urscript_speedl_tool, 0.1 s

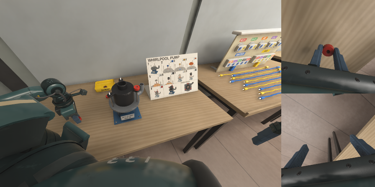R 414 301 93, 0 100 0, -88 0 48, 110. L -335 430 286, 0 100 0, 58 0 -81, 28. Base. Head 29 41. Camera 506, 0 66 75, 100 0 0

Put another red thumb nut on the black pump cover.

speedl(in_tool([0.000, 0.000, 0.000, 0.00, 0.00, 0.00]), a=5) # right
rq_move(0) # right
speedl(in_tool([0.091, 0.060, -0.174, -0.02, -0.01, -1.64]), a=5) # left
rq_move(219) # left
set_base([0.000, 0.000, 0.00])
set_head([0.00, 0.00])
